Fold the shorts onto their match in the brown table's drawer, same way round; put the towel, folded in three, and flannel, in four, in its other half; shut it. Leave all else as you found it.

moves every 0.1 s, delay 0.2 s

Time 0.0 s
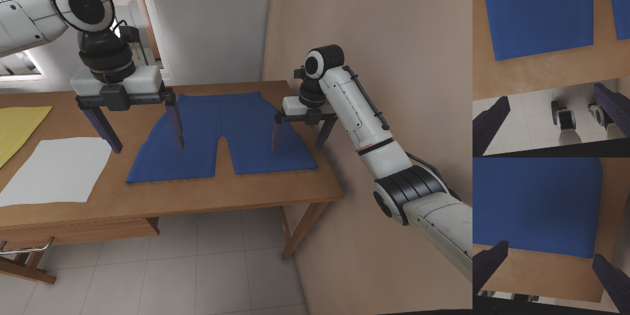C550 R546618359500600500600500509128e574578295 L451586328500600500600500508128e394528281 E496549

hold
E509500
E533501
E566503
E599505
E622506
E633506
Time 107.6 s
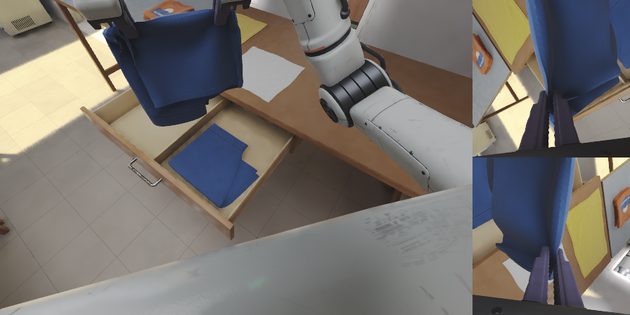C558 R490553372484579559477438575008e549557318 L446554359484579559523561424008e401513278 E486557

R500500499 B545498453
B533499466
R500498497 B518499481
R499497497
R499497497 L499497497501499500500
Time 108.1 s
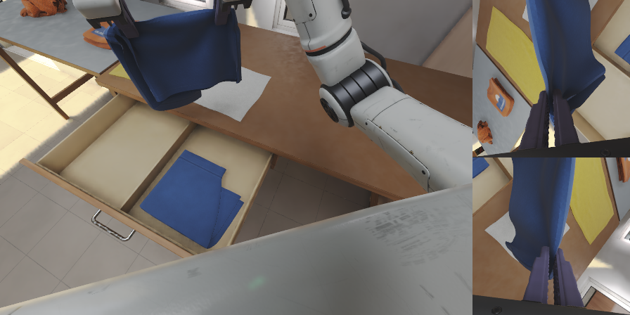C558 R490553372483579559477439575008e548557315 L446554359484579559523561424007e400513273 E486557

R499498498
L499500500
hold
hold
hold
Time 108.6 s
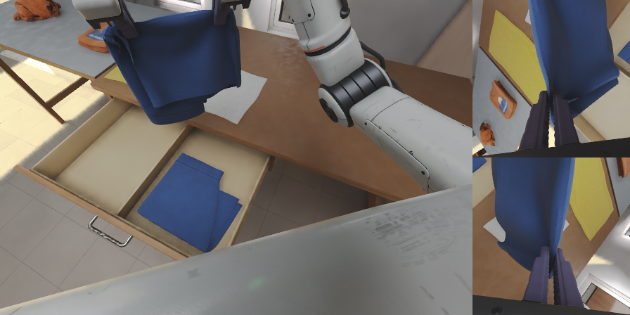C558 R490553372484579559477439575008e547557315 L446553359484579559523561425007e400514272 E486557

hold
hold
E504501
E523504
E550508
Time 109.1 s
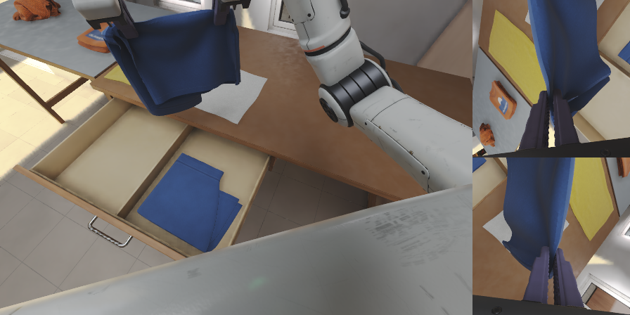C558 R490553372484579559477438575008e547557315 L446553359484579559523561425007e400514272 E486557

E572511
E573511
E552507
hold
hold
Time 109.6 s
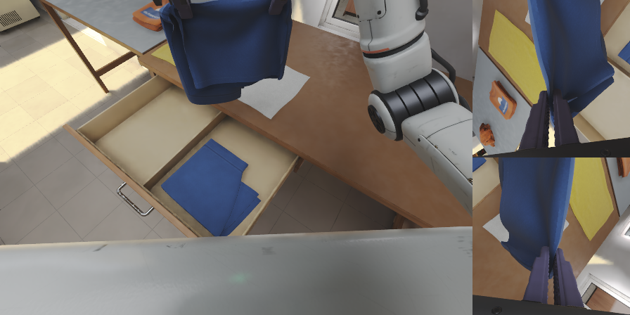C560 R530552370501579562499438579008e569556300 L484553370501579561501561421007e415513300 E502560

hold
hold
hold
hold
hold
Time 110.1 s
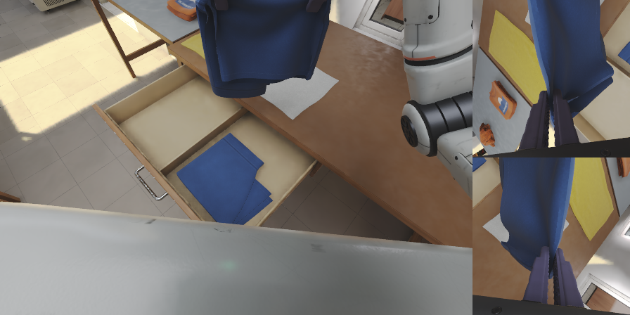C561 R538552368505579561504438579008e573556295 L493553371505579561496561421007e419513305 E506560

hold
hold
hold
hold
hold
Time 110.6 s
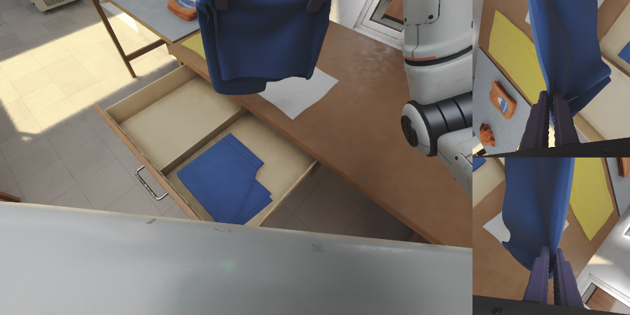C561 R538552368505579561504438579008e573556295 L493553371505579561496561421007e419513305 E506560

hold
hold
hold
R500499496500501500500e508494500 L502500500500501500500
R500499492499503500500e517487500 L504500499499503501500
